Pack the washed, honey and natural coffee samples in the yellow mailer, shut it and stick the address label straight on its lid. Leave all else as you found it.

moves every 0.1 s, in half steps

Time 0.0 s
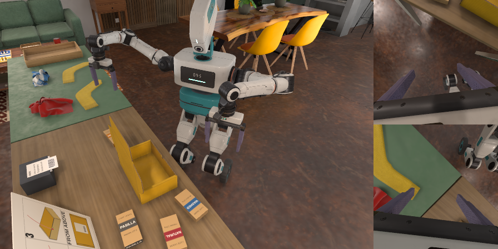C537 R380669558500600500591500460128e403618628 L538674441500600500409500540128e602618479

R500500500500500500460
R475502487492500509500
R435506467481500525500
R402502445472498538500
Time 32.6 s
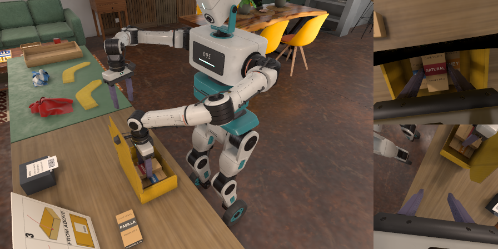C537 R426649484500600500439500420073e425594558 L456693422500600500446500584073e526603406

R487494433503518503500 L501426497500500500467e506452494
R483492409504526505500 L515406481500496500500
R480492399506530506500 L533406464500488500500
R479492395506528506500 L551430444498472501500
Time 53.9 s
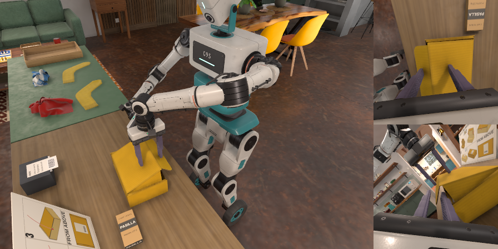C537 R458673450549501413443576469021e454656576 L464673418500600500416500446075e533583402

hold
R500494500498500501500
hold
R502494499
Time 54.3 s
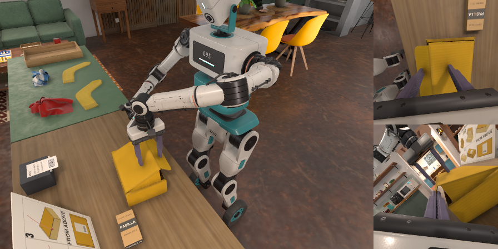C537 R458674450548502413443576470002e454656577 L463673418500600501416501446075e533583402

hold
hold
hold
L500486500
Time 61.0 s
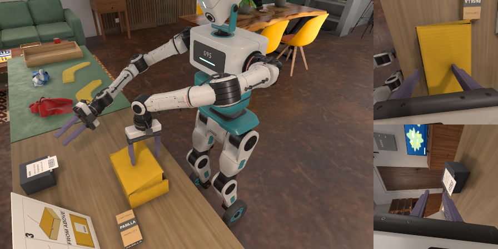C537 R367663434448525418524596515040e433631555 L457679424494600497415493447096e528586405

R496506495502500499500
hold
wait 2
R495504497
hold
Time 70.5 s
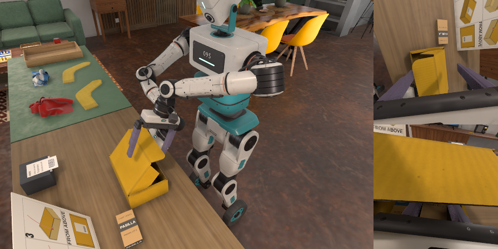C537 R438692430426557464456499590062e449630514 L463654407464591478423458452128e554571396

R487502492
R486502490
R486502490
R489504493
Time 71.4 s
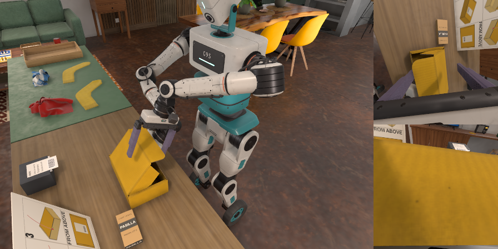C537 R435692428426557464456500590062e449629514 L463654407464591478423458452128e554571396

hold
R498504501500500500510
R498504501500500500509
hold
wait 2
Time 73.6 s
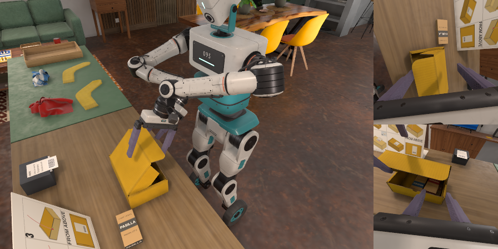C537 R461668451438561450437499577061e438621523 L463654407464591478423458452128e554571395

hold
R486518483498506501514
R472536465498514501500
R464546455496518501500
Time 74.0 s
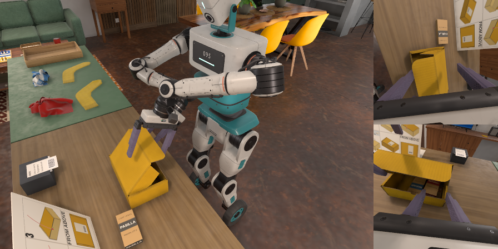C537 R457673446434560454443500582061e440623521 L463654407464591478423458452128e554571396

R461550452497518503500
R462550454497516503500
R466546459497516503500
R472534465496512501500
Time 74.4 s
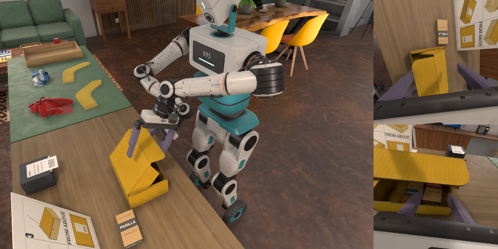C537 R449683436427557462454500589075e446628516 L463654407464591478423458452128e554571396

R477528474498508501493
R472526480498504501500
R467528481
R466526486
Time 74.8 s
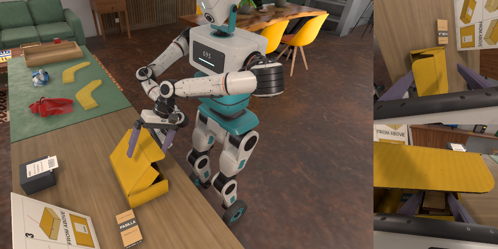C537 R442689432426557464457501590070e449630514 L463654407464591478423458452128e554571396

R472522490500500500500
R483516493
R492512496
R497508499
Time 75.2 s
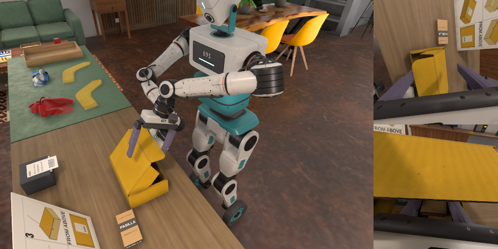C537 R439693430426557464457501590068e449631514 L463654407464591478423458452128e554571396

R498506501
hold
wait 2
R500506500
R499506498
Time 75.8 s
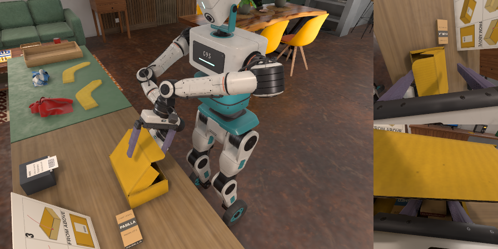C537 R438693430426556464457500590068e449631514 L463654407464591478423458452128e554571396

R499506496
R494506496
R491506492
R491504492
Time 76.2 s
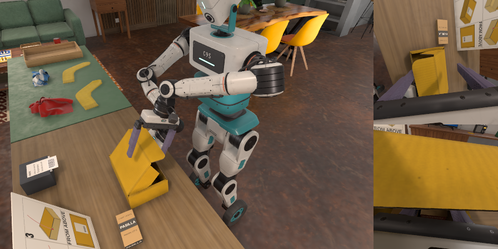C537 R437693429425556464457500590068e450631514 L463654407464591478423458452128e554571395

R493504492
R494504494
R497504497499500498505
R499500498
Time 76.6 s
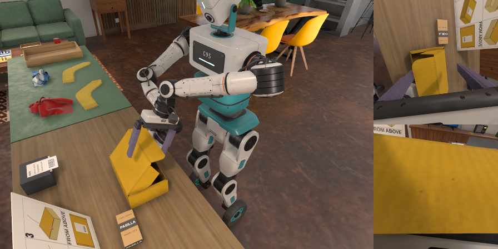C537 R436693428425556464457500590068e450631513 L463654407464591478423458452128e554571396

R502494499e496490499
R508486504e494488500
R518478509e494490500
R535468518
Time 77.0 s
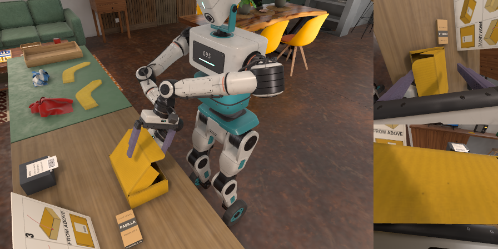C537 R438690429426557464456501590073e449629513 L463655407464591478423458452128e554571396

R550458526
R562450530
R568446535500498500488
R558448549502488499500
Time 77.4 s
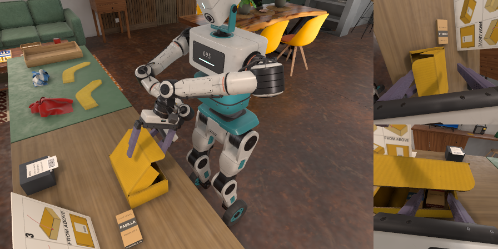C537 R451679435427557463455501589073e448627513 L463654407464591478423458452128e554571396

R543452562505478496500
R532458561505476496500
R527466552505478496500
R520474536506484498500
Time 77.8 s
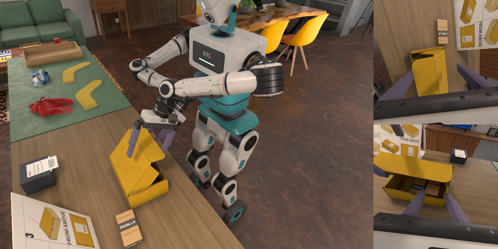C537 R459670448436560452440500580061e440622521 L463654407464591478423458452128e554571396

R514484523504490499500
R506492511
R501498504
R500500500500500500500
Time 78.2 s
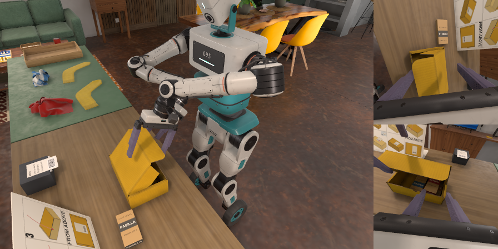C537 R461668451438561450437499577061e438620523 L463654407464591478423458452128e554571395

hold
R499500503499498498479
R491498511491492486500
R484496522483484474500
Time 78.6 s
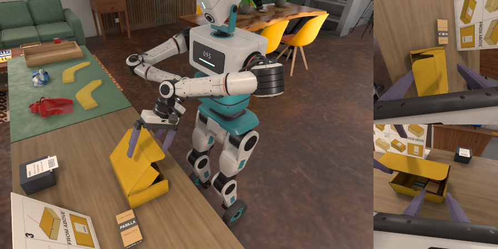C537 R460668452443562447435504576061e436620528 L463655406464591478423458452128e554571396

R481496533478478463500
R481496538474476458500
R480494536474476458500
R482492535474474458500
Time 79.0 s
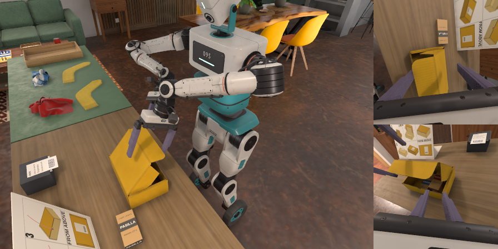C537 R455666461477563426429542557040e427615566 L463654407464591478423458452128e554571395

R479490534474474458500
R476490531476474457500
R478488522478478463500
R482484508481484473500
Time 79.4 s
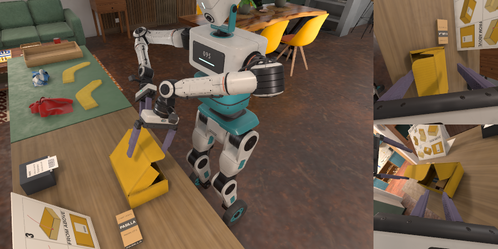C537 R451664467507551414438570536040e434606594 L463654407464591478423458452128e554571395

R487486500485488480500
R488490495488490483500
R484490497489492485500
R480490498488490481500
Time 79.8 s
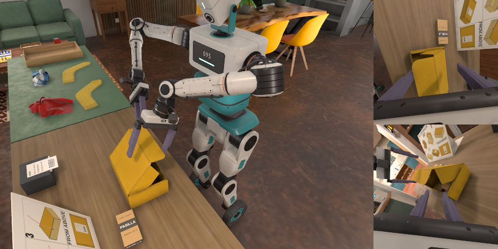C537 R448662466518541411444579525040e431593590 L463654407464591478423458452128e554571396

R475486489482482470500e481466435
R474480479476474459500e478512432 Le497494503
R486482471474472454500e478556433
R495484466473474456500e485580433 Le502496499
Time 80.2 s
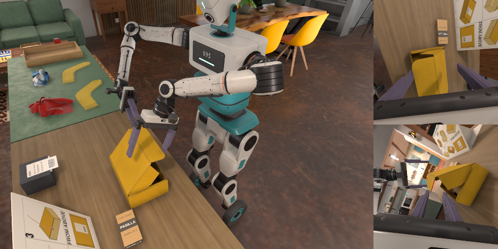C537 R443658461545514412471596500040e427594575 L463654407464591478423458452128e554570396

R505490463479482469500e493574446
R510494467488490483500e499550465
R508496480e500524487
R503498495499500498500
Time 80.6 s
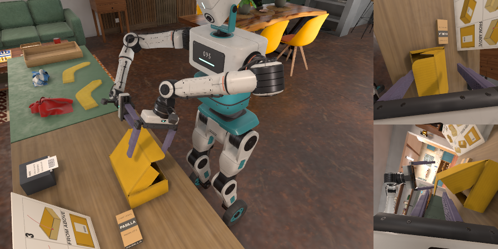C537 R444657455553501415482598490040e426606566 L463655407464591478423458452128e554570396

hold
hold
R513498475501502497500e501514489
R528498449503500495500e501520479
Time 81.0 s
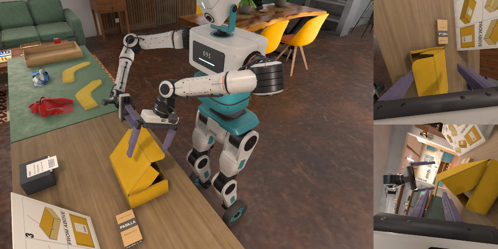C537 R445656453552501415484598491040e426607566 L463654407464591478423458452128e554570396

R530500450e501516470
R520500464e500510475
R508498480e500502487
Re500500500
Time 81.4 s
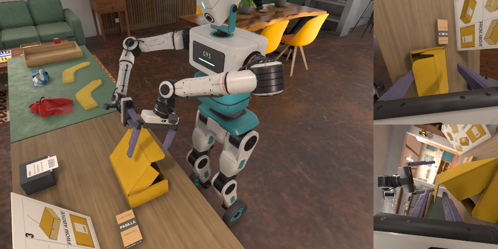C537 R450656445553501415485599492040e426609560 L463655407464591478423458452128e554570396

R500500500
R500500500500500500461
hold
hold
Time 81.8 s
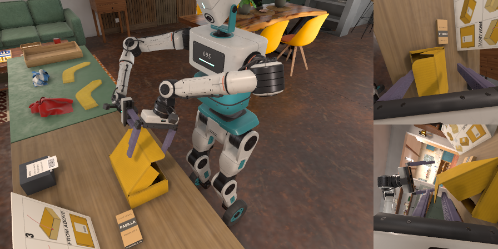C537 R450656445552501415485599492024e426609560 L463654407464591478423458452128e554570396

hold
hold
hold
L503500501
L511494507501500497500
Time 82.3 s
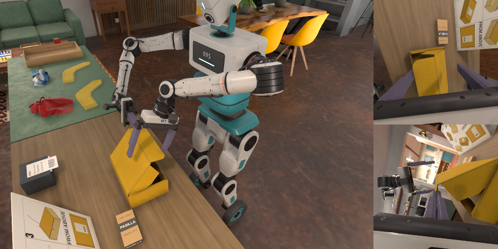C537 R450656445552501415486599492002e426609561 L463655407464591478423458452128e554570396

R501500502499500503500 L521486514503500495500
R503504501494500508500 L522482522504500492500
R503510503490500516500 L516482524506500492500
R505516503487500523500 L508490518506500492500
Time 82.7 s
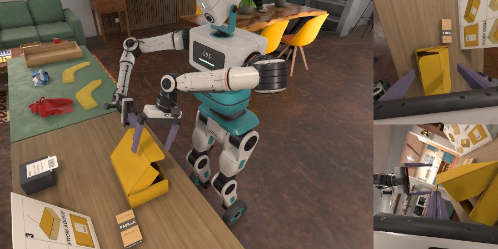C537 R450657445552500415480597488002e426611561 L467651411469593480421463451128e555568396

R505520503483500526500 L499502511504500494500
R503522503482500529500e504514499 L494508508503500495500
R503522501483500531500 L492508509504500492500
R501522502481500531500 L490510509506500492500
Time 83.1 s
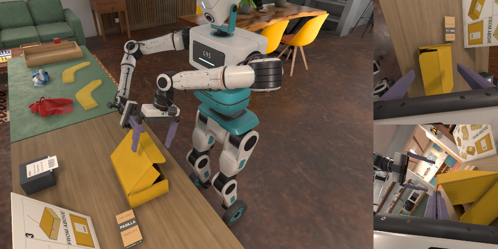C537 R451661446552500415459588475002e427614561 L466652413474595483420469449128e551568397

R501522502481500531500 L489516512506500492500
R500522500481500531500 L488518514505500490500
R497520499481500531500 L486520515507500489475
R497520499483500531500 L484524516507500489500
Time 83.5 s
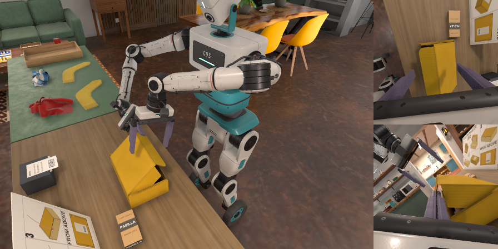C537 R452666446553500415439570463002e428619561 L464656416481597488418477448128e545571399

R497520499482500529500 L483528514508500487500
R497518499483500526500 L482532514508500487500
R495514497485502526500e503510497 L480534515509500489500
R495512497488502521500e501504496 L479536513507500489500
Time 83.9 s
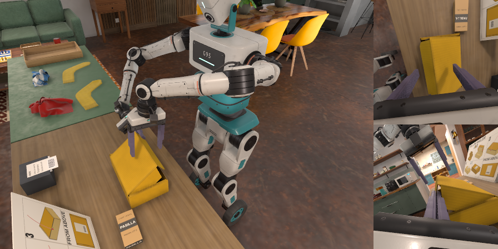C537 R451669446553501415428553456002e429623561 L460662419490599493416488447103e535576402

R497510499490500516500e503510497 L478538511507500489500
Re502506499 L478538511507500489500
L480534511505500490493
L487528504
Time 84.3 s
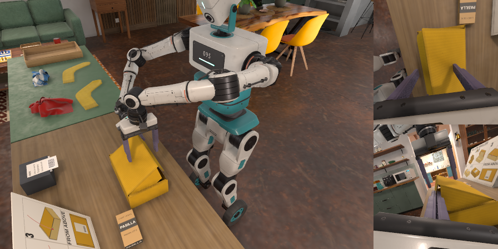C537 R451671446552501415423544453002e430624560 L455671422500600500415500447103e526584407

R500500500498500501510 L491520499502500499500
R500500500498500501507 L497510497
hold
L500502500
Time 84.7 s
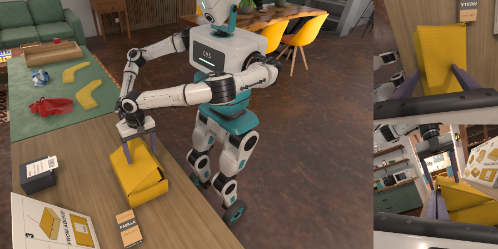C537 R451671446553501415423543453002e430624560 L454673422500600500415500447096e525586408

R497500499500502500500
R497500499
hold
hold
hold
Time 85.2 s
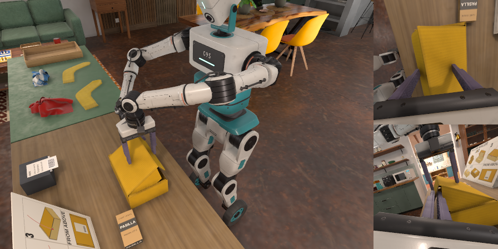C537 R451671446552501415423543453008e430624560 L454673422500600500415500447097e525586408

R478500530 L498502501
R453498557499502498532 L497502499500498500489
R427496549502512487500 L493504498
R411496523506524473500e502504520 L490504495500500500477
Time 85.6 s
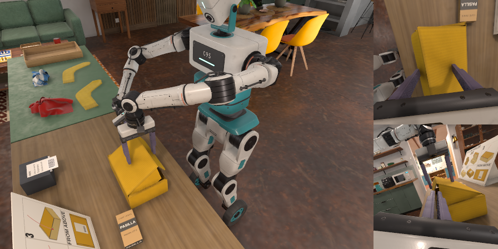C537 R441670454548499413423547457008e430623567 L454673422500600500416500446097e525586408

R406494495506532460500e505510509 L489504493
R407492478506540454500e507516508 L492504496
R409492471509542451500e506514511 L494504496
R406492469509544449500e506512513 L497506497
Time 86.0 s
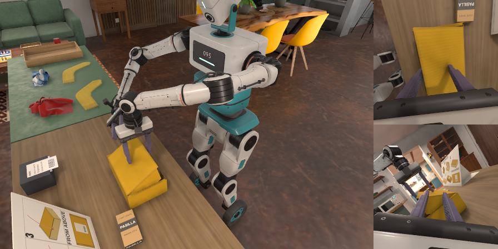C537 R420669451521493402434573481040e431625569 L452673421500600500416500446075e523587409

R408492469509544449500e506510511
R408492469509544451500e502504506 L499508498499500498495
R408494469509544451500 L499512498
R410494470507542451500 L500514500
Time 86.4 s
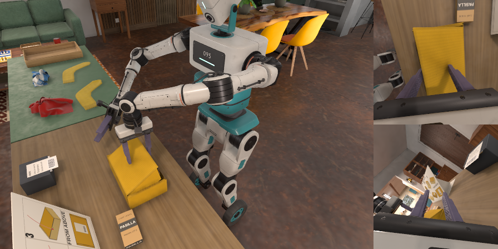C537 R402667445490497401460592501040e432627570 L452673421500600500416500446075e523587409

R426496473508536460500 L503514501
R443496479507528468500 L503514501
R446496482505526471500e511526488 L503514501
R450498483504524473500e507518483 L502514499
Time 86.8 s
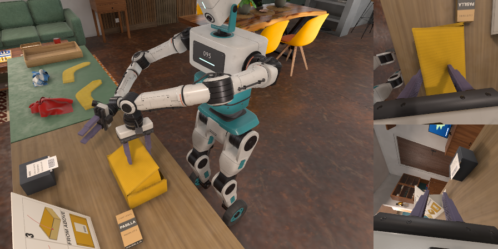C537 R385665440463510407493599513040e434632568 L452675421499600499416499446072e524587409

R461498483503518478500 L502514499
R462500487504516480500 L503514501
R460500488504518480500 L503514501
R461502490504518480500
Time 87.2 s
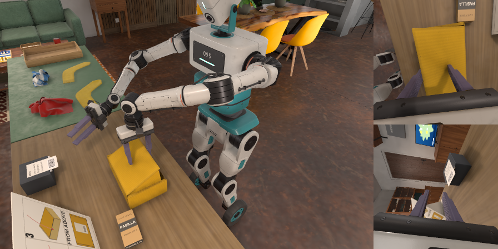C537 R377665436454518413511598515040e431626562 L452675421499600499416498446072e524587409

R455500489505516482500e479438456 L504516501503500497503
R444498484504512486500e486446450 L507520502
R449496485501510491500e495470459 L510524505503500495514
R476502491e500488481 L515528508
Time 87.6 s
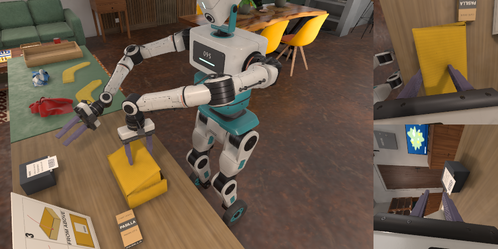C537 R368664434448525418522596515040e428617552 L452676421498600499416497446073e524587408

R493502498e501496496 L518530509504500494521
R498500501502500499500e500498500 L515522508
L513522506501500497500
L509524503
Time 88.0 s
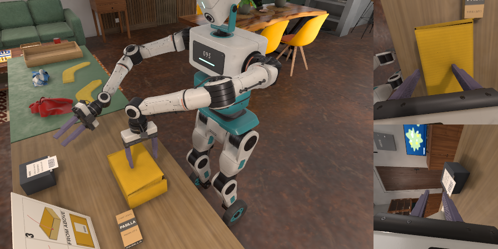C537 R366664433448526419524596516040e428616552 L455681423499600500416499446096e525589407

L505522503
L505522503
L505518503
hold
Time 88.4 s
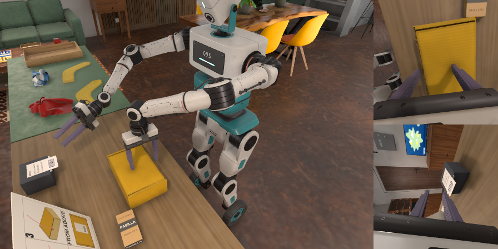C537 R366664433448526419524596516040e428616552 L455684423498600499416498446096e525590407

hold
hold
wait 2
R499504498
hold
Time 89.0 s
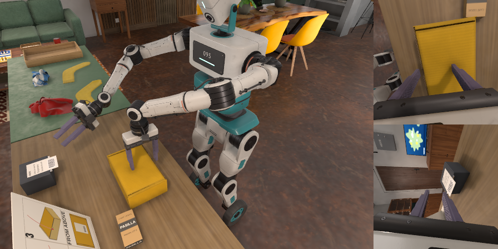C537 R366664433448526419524596516040e428617552 L455684423498600499416498446096e525590407

hold
hold
R497520497 L504482501500500500460
R494540494 L496456499496500506460e510466497
R495552491 L461452483493500511460e495470510
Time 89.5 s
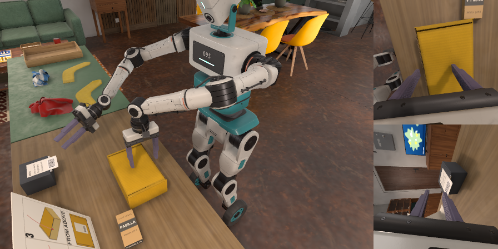C537 R366669432448526419524596516040e429621550 L455679423496600497416495446088e526587407

R493554492 L437472474492500513460
R492542488 L442490477493500511460
R492522488 L462498485496500506460
R493506485498500501500 L471498488497500505472
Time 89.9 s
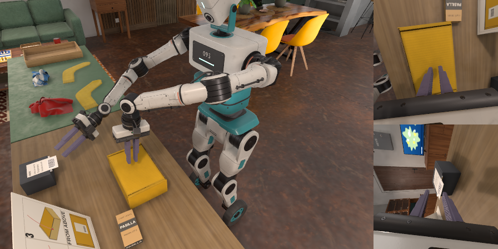C537 R364677430448526419524596516040e435632545 L443676418489599492417486446007e522587411

R491506486 L474500490497500505500
R489506485e533540471 L474502490497498505500
R489506485501500502500e541544464 L474502490496500506500
R488512489e544538454 L464500486496500508500
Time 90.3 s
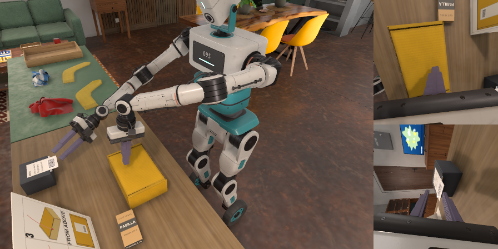C537 R362678427448526418524596515040e442641538 L438676416486599491418483446000e519589413

R483512487500502500500e539516439 L439500475493500511500
R485508480499502498460e528492436 L422510468490500514500
R493504485e512488460 L426534472488498516500
L442550477488498516500
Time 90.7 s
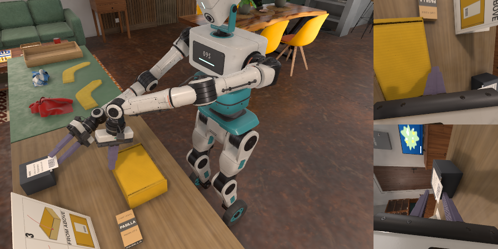C537 R360680423448526418524596516040e448642527 L425678411477596485419473447000e512596422

L468556487490500514500
L492548496493500511500
L508528506
L519508513
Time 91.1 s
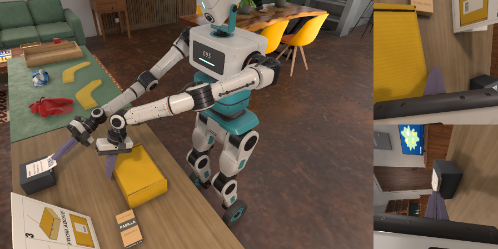C537 R360680423448526419524596516000e448642527 L420689409469593479423463449000e511601423

L525500517
L529500518
L532502521
L530504522
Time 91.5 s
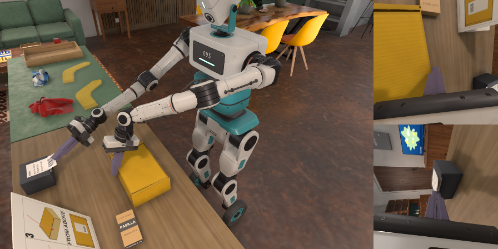C537 R360680423448526419524596516000e448642527 L425688413469593479423462449000e515596417

L525506519
L521506514
hold
L505506503
